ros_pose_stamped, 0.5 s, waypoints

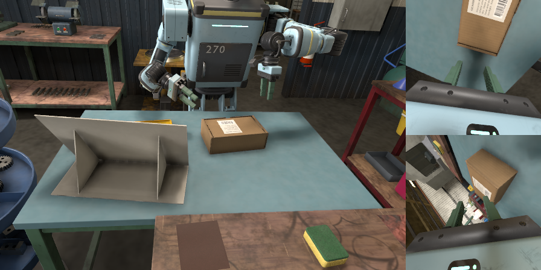R 391 -198 165, 60 70 -39, -50 -5 -86, 44. L 441 96 210, 17 1 -99, -98 -7 -17, 50. Base. Camera 1366 -362 627, -83 18 -53, 18 98 6
right_pose: {position: {x: 0.3905, y: -0.1982, z: 0.1646}, orientation: {x: -0.717, y: 0.423, z: -0.095, w: 0.546}}
right_gripper: {position: 0.0443}
left_pose: {position: {x: 0.4407, y: 0.0963, z: 0.2097}, orientation: {x: -0.731, y: 0.677, z: -0.059, w: 0.061}}
left_gripper: {position: 0.0502}
base: {forward: 0.0000, left: 0.0000, turn_left: 0.000}

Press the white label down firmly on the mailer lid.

finished: true
